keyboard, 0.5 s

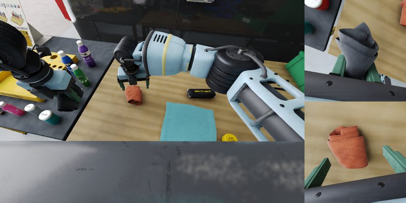R -84 427 356, -1 100 10, 99 0 11, 110. L -289 325 215, 0 100 8, 100 0 0, 30. Base. Head 0 58. Camera 517, 0 85 53, 100 0 0

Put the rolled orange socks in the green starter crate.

L> x1 B 0 7 0.7
